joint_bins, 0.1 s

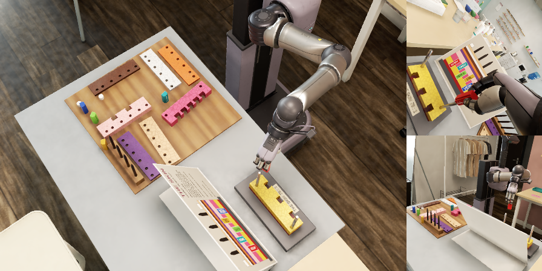R joints 101 -19 -103 96 82 -67 -8, 454 -462 258, 0 -2 -100, 30 -95 2, 13, tips 13 28 104, 18 53 105, 3 53 105, -11 49 102. Torso joints 740. Base. Camera 804 -929 1576, -37 25 -90, 60 80 -2

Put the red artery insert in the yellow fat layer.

124 134 125 107 118 121 158 0 128 128 128 128 128 128 128 128 128 128 128 128 128 128 128 128
